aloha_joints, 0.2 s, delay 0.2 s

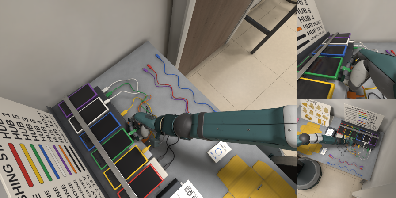R joints -40 82 54 -6 66, 644 536 107, -1 71 -70, 98 -13 -14, 0, tips 17 36 106, 18 57 108, 7 45 63. Torso joints 814. Base. Camera 538 502 719, 27 -16 -95, -64 -77 -5
[-0.696, 1.428, 0.948, -0.097, 1.153, 0.00, 0.017, 0.036, 0.106, 0.018, 0.057, 0.108, 0.007, 0.045, 0.063, 0.814, 0.000, 0.000, 0.000]

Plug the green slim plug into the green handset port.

[-0.699, 1.430, 0.943, -0.094, 1.153, 0.00, 0.020, 0.055, 0.095, 0.022, 0.040, 0.096, 0.007, 0.045, 0.062, 0.815, 0.000, 0.000, 0.000]
